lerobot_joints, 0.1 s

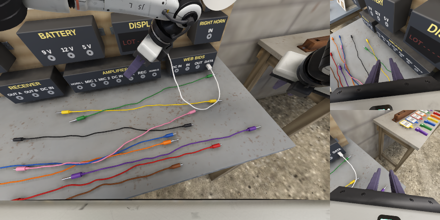R joints 128 67 -124 135 -118 92 -74, 446 -371 183, 50 -42 -76, -64 -77 0, 32. L joints 112 -2 -115 71 -87 104 -43, 533 117 183, 19 61 -77, 95 -30 -1, 33. Torso joints 320. Base. Head 0 54. Camera 144 0 480, 59 0 -81, 0 -100 0
{"right_j1.pos": 127.7, "right_j2.pos": 66.8, "right_j3.pos": -123.5, "right_j4.pos": 135.0, "right_j5.pos": -118.1, "right_j6.pos": 91.9, "right_j7.pos": -74.4, "right_grip.pos": 25, "left_j1.pos": 111.9, "left_j2.pos": -1.8, "left_j3.pos": -115.5, "left_j4.pos": 71.2, "left_j5.pos": -86.7, "left_j6.pos": 104.2, "left_j7.pos": -43.3, "left_grip.pos": 25, "t1.pos": 319.9, "forward.pos": 0.0, "left.pos": 0.0, "turn_left.pos": 0.0, "pan.pos": -0.1, "tilt.pos": 53.6}

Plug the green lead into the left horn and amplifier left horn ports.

{"right_j1.pos": 127.7, "right_j2.pos": 66.7, "right_j3.pos": -123.5, "right_j4.pos": 135.0, "right_j5.pos": -118.0, "right_j6.pos": 91.9, "right_j7.pos": -74.3, "right_grip.pos": 25, "left_j1.pos": 111.9, "left_j2.pos": -1.7, "left_j3.pos": -115.5, "left_j4.pos": 71.3, "left_j5.pos": -86.7, "left_j6.pos": 104.2, "left_j7.pos": -43.4, "left_grip.pos": 25, "t1.pos": 319.9, "forward.pos": 0.0, "left.pos": 0.0, "turn_left.pos": 0.5, "pan.pos": -0.1, "tilt.pos": 53.6}
